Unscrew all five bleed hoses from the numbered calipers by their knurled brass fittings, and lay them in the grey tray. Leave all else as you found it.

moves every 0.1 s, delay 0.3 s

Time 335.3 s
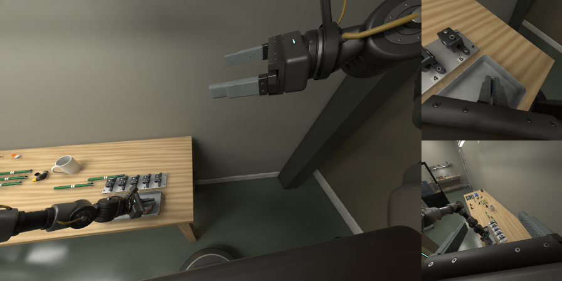C546 R505526318408529527526493596110e622530319 L427689319553574542562500421007e358589265 E491547

hold
L500499500
L501498500
L501492500
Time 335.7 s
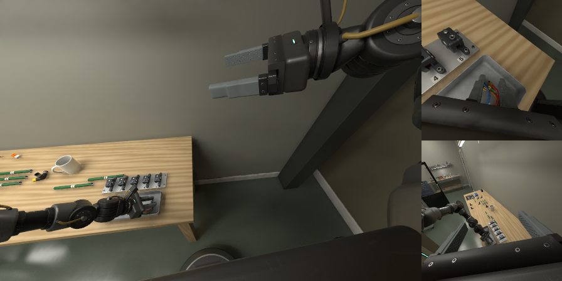C546 R505526318408529527526493596110e622530319 L427689319553574542562500421030e358589265 E491547

L500484500
L499473500
L499462499
L495451497
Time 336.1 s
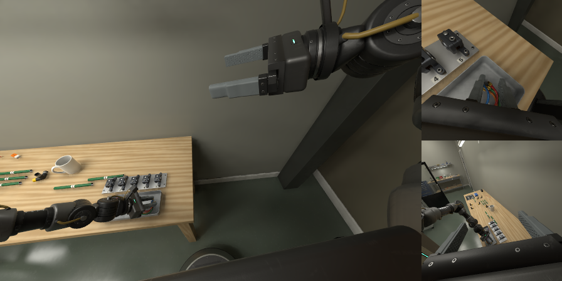C546 R505526318408529527526493596110e622530319 L427687319553574542562500421030e358588265 E491547

L486443495e479460479
L473441490e477457468
L459444485500501500500e476457454
L444452478e478462440
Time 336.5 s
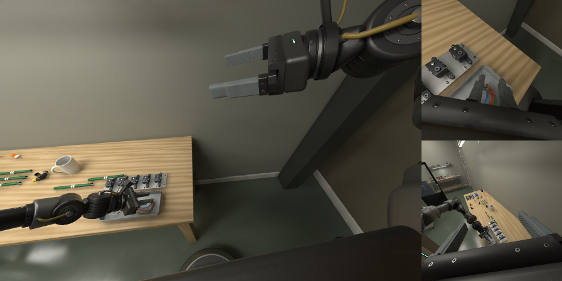C546 R505526318408529527526493596110e622530318 L426672319553574542562500421030e353580261 E491547

L434462474500502500500
L430475473
L432486474
L441494478500501500500
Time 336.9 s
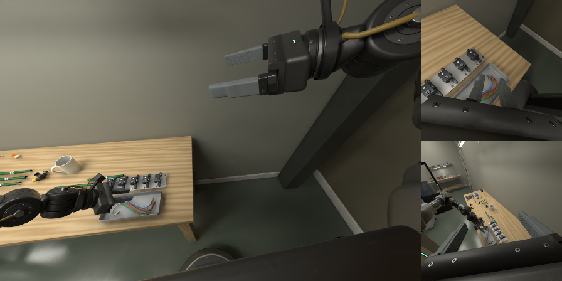C546 R505526318408529527526493596110e622530318 L409652313553574542562500421030e344564245 E491547

L452498483
L468500489500501500500
L482500494499501500500
L492500497
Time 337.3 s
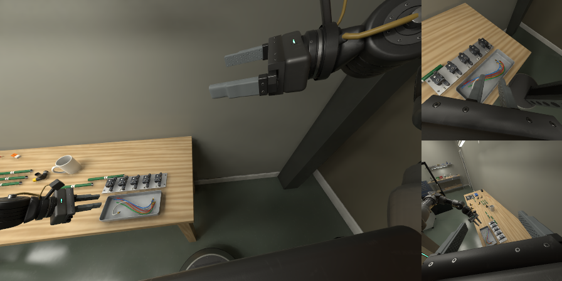C546 R505526318408529527526493596110e622530319 L386646303554574541560501420030e342558224 E491547

hold
hold
hold
L499500502500497500506
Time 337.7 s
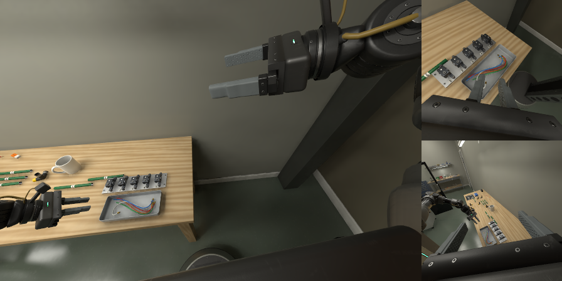C546 R505526318408529527526493596110e622530319 L379646301554574540559500420030e342557220 E491547

L496501506500493500500
L490501514499481502500
L483501523497469503500
L475500532495455503500
L470500539494445503500
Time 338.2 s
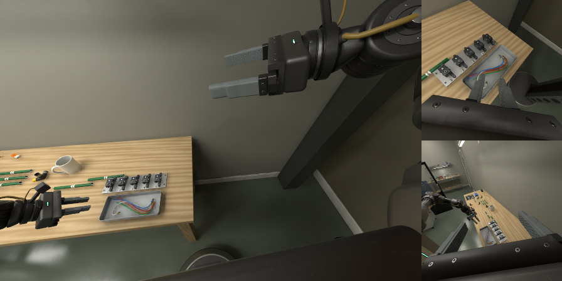C546 R505526318408529527526493596110e622530319 L378646302553574542562500422036e342557220 E491547

L468500544493440502500e499501537
L467501545493438501500
L465500546493439501500
L466500544493440500500e515508582
